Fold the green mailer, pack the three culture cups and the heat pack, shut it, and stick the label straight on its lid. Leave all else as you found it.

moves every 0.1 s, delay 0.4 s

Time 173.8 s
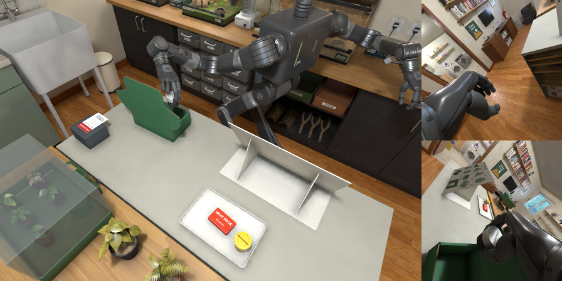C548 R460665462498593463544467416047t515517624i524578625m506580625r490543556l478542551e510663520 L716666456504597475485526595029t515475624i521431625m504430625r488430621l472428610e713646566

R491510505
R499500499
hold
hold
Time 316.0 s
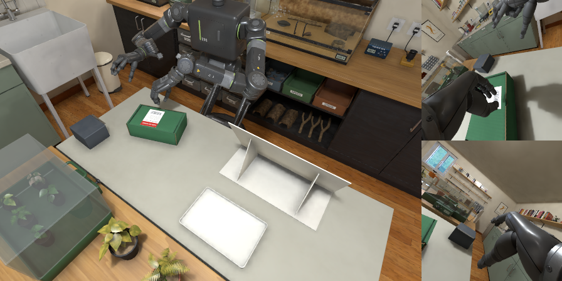C548 R397667506457567439461426445094t515492624i523602626m507601625r490540566l479539559e398678619 L450676475489599498598511518017t515469624i521437626m504437625r487436621l473435609e553654471

L543486505499497503500t500507500i500494500m500494500r500493500l500493500
L546487505499496503500t500502500i500499500m500499500r500499500l500499500
L548487506499496503500t500507500i500494500m500493500r500494500l500494500e551490509
L549488506500495503500t500501500i500499500m500499500r500499500l500499500
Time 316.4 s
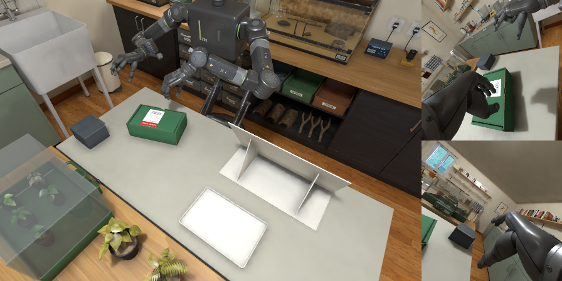C548 R397667506457567439461426445094t515492624i523602626m507601625r490540566l479539559e398678619 L464669477487599498597513519027t515474624i521432626m504432625r487432621l473430609e567652470

L552489507500495504500t501506500i500494500m500493500r500494500l500494500
L550492506500495504500t501506500i500494500m500494500r500494500l500494500
L534495504499497502500
L514497502t500503500
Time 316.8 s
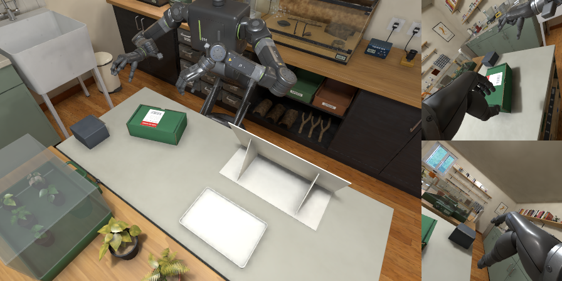C548 R397667506457567439461426445094t515492624i523602626m507601625r490540566l479539559e398678619 L482665479483598495595518524036t514479624i521427626m504427625r487427621l473425610e586649474

L501499501
hold
hold
hold
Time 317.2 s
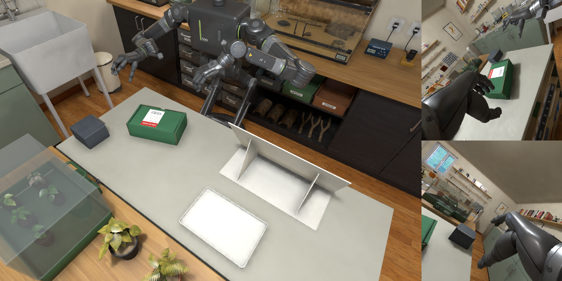C548 R398667506457567439461426445094t515492624i523602626m507601625r490540566l479539559e398678619 L496662480479598494593522529048t515484624i521422626m504422625r487421621l473419610e602645481

hold
hold
hold
hold
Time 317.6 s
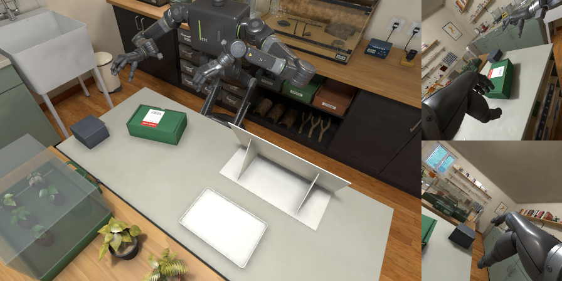C548 R397667506457567439461426445094t515492624i523602626m507601625r490540566l479539559e398678619 L496662480480598494593521529048t515485624i521422626m504421625r487421621l473419610e602645481

hold
hold
hold
hold
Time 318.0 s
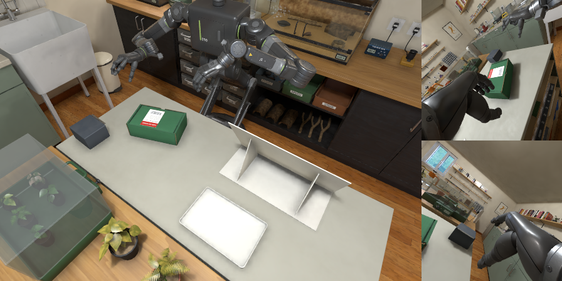C548 R397667506457567439461426445094t515492624i523602626m507601625r490540566l479539559e398678619 L496662480480598494593521529048t515485624i521422626m504421625r487421621l473419610e602645481

hold
hold
hold
hold
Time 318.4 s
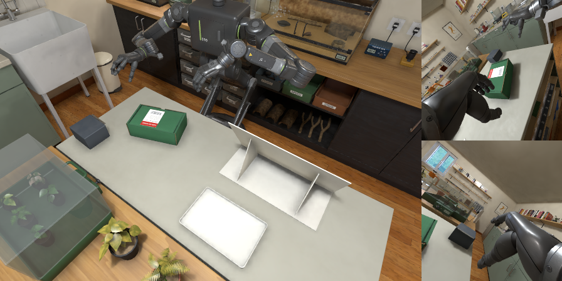C548 R397667506457567439461426445094t515492624i523602626m507601625r490540566l479539559e398678619 L496662480480598494593521529048t515485624i521422626m504421625r487421621l473419610e602645481

done
